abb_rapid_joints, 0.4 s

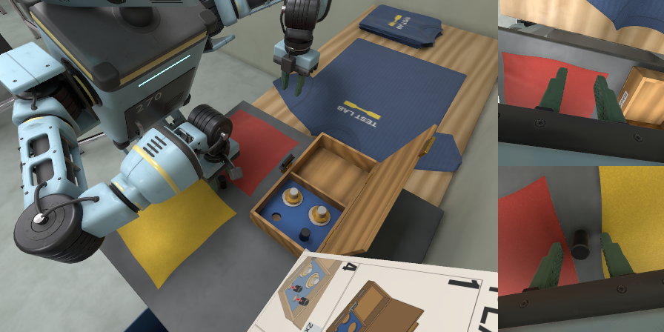R joints 116 29 -84 117 88 -94 89, 420 -80 886, 0 1 -100, -2 -100 -1, 49. L joints 146 54 -99 121 -71 93 -24, 421 235 996, 0 0 -100, 100 -1 0, 36. Torso joints 359. Base. Camera 718 -310 1464, -38 44 -81, 77 63 -2
T_ROB_R: MoveAbsJ [115.8,29.1,-84.2,116.8,88.1,-94.1,88.7], vmax, fine, tool0;
T_ROB_R: g_MoveTo 48.8;
T_ROB_L: MoveAbsJ [146.2,53.9,-99.2,121.3,-71.1,92.6,-24.3], vmax, fine, tool0;
T_ROB_L: g_MoveTo 35.9;
Set_torso [359.5];
Set_base [0.0,0.0,0.0];

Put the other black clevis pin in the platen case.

T_ROB_R: g_MoveTo 0.0;
Set_base [-0.2,0.0,0.0];
